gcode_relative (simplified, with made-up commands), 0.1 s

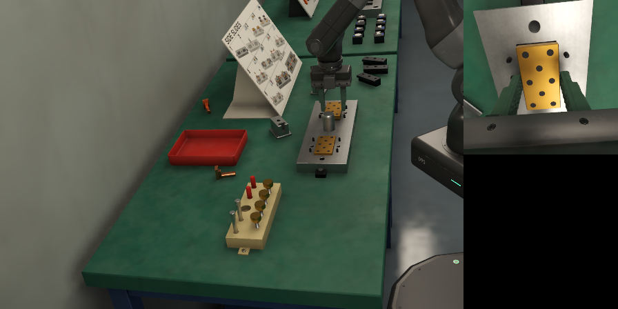R 262 -358 52, 0 0 -100, -79 61 0, 48. Base. Camera 1015 976 830, -26 -82 -51, -91 38 -15

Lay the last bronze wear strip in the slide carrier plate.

G91 G1 X0.6 Y0.2 Z-1.7 A0.0 B0.0 C0.0 S37.6
